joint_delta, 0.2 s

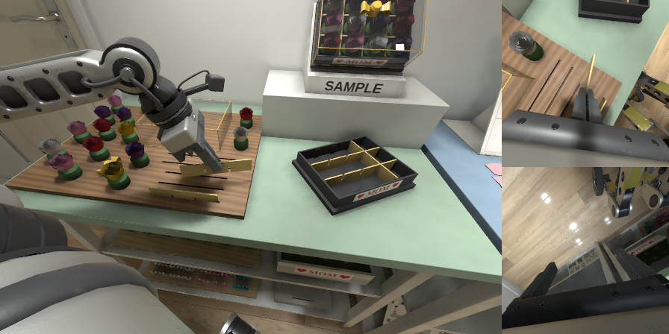R joints 133 105 -106 141 -75 115 -139, 220 -360 93, 0 0 -100, 0 100 0, 110. L joints 113 92 -102 136 -81 73 -4, 334 270 73, 28 -32 -91, -75 -66 0, 2. Torso joints 228. Base. Head 32 42. Camera 110 44 347, 62 39 -68, 53 -85 0

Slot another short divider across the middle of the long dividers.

L494438508513446487674498
